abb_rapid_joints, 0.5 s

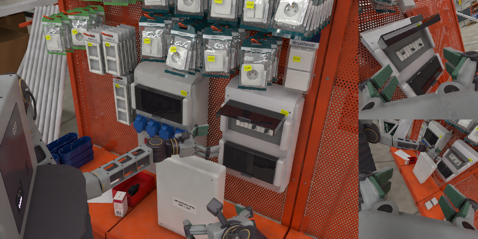R joints 25 33 -17 111 -87 86 -57, 511 -91 942, -2 85 -52, 99 9 10, 112. L joints 9 -3 34 84 82 -28 80, 690 499 763, 100 10 0, 10 -98 -18, 111. Torso joints 263. Camera 309 -676 1565, 18 85 -50, 98 -20 0
T_ROB_R: MoveAbsJ [24.7,33.4,-16.6,111.2,-86.5,85.6,-56.6], vmax, fine, tool0;
T_ROB_R: g_MoveTo 111.9;
T_ROB_L: MoveAbsJ [9.2,-2.6,34.1,84.3,82.0,-27.9,80.3], vmax, fine, tool0;
T_ROB_L: g_MoveTo 111.3;
Set_torso [262.6];

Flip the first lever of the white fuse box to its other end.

T_ROB_L: MoveAbsJ [8.2,-2.5,34.2,85.3,83.0,-29.5,80.2], vmax, fine, tool0;
T_ROB_L: g_MoveTo 111.5;
